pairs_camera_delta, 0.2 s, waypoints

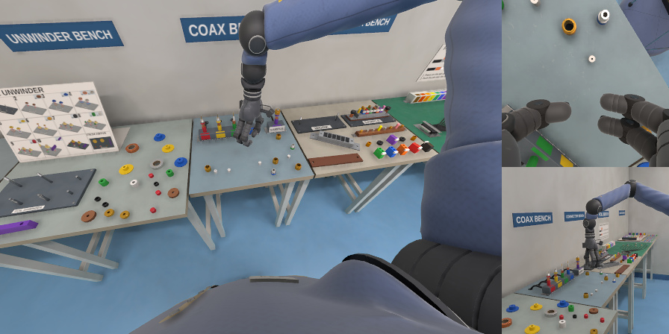R -3 -116 699, -4 69 73, -53 60 -60, 33, tips 0 -29 159, 15 27 160, -15 27 160. Base. Camera 567, 0 -64 -77

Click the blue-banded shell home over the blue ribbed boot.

position x=+36 y=+41 z=-8 rotation rx=-0.5 ry=+2.3 rz=+2.0 grip=+1 thumb thumb_x=+0 thumb_y=+0 thumb_z=+0 index index_x=+0 index_y=+0 index_z=+0 middle middle_x=+0 middle_y=+0 middle_z=+0 | base forward=+0 left=+0 turn_left=+0.0
